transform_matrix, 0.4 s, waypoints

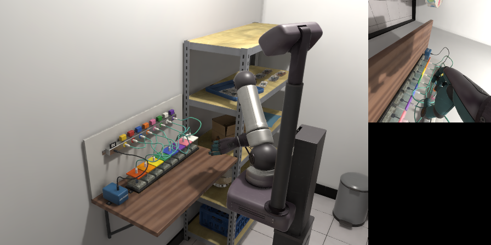R 416 -207 1002, 92 -6 -38, 7 100 1, 28, tips 16 17 107, 16 77 108, 6 44 74, -10 41 66, -21 39 59. Base. Camera -328 1153 1854, 51 -76 -41, -83 -56 0
matrix: -0.375 0.072 0.924 0.416 0.039 0.997 -0.062 -0.207 -0.926 0.013 -0.377 1.002; gripper: 0.028; thumb: 0.016 0.017 0.107; index: 0.016 0.077 0.108; middle: 0.006 0.044 0.074; ring: -0.010 0.041 0.066; little: -0.021 0.039 0.059
base: 0.000 0.000 0.000

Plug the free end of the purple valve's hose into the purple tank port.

done
